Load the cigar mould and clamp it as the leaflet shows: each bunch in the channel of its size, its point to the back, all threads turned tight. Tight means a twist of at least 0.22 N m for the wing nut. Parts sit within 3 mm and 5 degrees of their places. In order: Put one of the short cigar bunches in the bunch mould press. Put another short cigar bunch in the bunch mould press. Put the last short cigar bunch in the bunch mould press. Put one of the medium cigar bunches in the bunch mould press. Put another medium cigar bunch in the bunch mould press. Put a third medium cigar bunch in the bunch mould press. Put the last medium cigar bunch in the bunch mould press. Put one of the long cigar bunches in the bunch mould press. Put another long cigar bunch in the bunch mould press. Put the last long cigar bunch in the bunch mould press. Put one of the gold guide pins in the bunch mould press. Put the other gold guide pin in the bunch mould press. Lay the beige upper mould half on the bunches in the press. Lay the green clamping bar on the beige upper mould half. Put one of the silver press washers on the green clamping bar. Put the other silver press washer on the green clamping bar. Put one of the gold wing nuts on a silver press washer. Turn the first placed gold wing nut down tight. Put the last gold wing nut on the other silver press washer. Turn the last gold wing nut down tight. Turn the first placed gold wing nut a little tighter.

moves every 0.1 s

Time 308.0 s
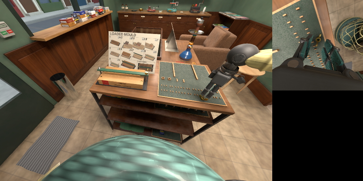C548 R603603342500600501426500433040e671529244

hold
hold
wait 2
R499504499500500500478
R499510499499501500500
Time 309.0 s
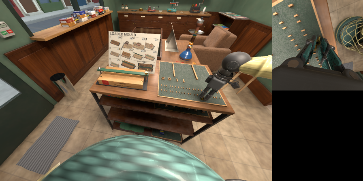C548 R603612341499600500425499434018e672531246

R499504500
hold
hold
R500499500500500500482
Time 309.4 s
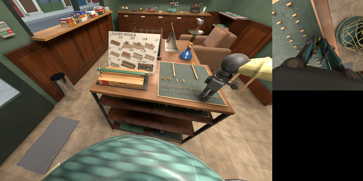C548 R602613341499600500425499434018e672531246

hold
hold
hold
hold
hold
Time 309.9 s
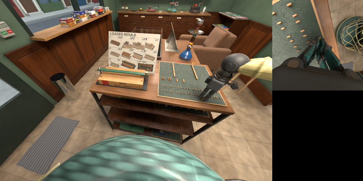C548 R603613341499600500425499434004e672531246

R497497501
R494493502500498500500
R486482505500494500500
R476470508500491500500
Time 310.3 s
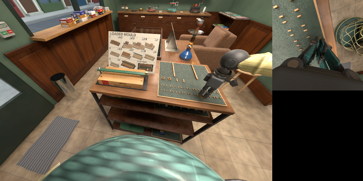C548 R598607343499600500429499429004e670528248

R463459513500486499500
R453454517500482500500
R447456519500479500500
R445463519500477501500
